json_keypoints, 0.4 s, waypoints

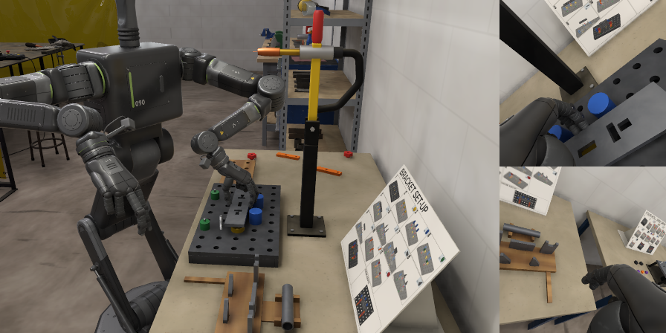R 462 -382 222, 0 0 -100, 100 0 0, 96, tips 15 -12 123, 24 105 124, 6 106 125, -10 40 66, -22 39 60. L 373 82 42, 2 2 -100, -82 -57 -2, 51, tips 13 -14 124, 24 -81 125, 7 -81 126, -10 -43 56, -22 -42 51. Base. Camera 1164 -821 670, -59 71 -39, 77 64 0
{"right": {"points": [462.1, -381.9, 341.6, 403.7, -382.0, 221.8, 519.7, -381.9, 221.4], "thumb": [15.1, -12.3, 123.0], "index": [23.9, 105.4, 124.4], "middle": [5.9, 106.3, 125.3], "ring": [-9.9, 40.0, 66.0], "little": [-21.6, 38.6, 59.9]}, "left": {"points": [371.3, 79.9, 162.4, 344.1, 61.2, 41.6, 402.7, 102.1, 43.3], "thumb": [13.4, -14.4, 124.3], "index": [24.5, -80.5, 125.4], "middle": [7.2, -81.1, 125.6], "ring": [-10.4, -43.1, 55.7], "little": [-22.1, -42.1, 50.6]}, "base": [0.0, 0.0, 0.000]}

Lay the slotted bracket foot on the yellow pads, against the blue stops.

{"right": {"points": [461.8, -381.9, 341.6, 403.5, -382.0, 221.8, 519.5, -382.0, 221.5], "thumb": [14.9, -12.0, 123.1], "index": [23.1, 105.6, 124.2], "middle": [6.0, 106.3, 125.3], "ring": [-9.5, 40.4, 65.6], "little": [-21.3, 38.6, 59.7]}, "left": {"points": [372.7, 88.2, 162.2, 350.2, 72.0, 42.1, 396.6, 104.4, 42.3], "thumb": [17.6, -56.9, 109.5], "index": [21.6, -58.8, 120.6], "middle": [6.1, -58.5, 119.2], "ring": [-10.6, -43.4, 55.6], "little": [-21.4, -41.2, 51.0]}, "base": [0.0, -0.1, 0.000]}
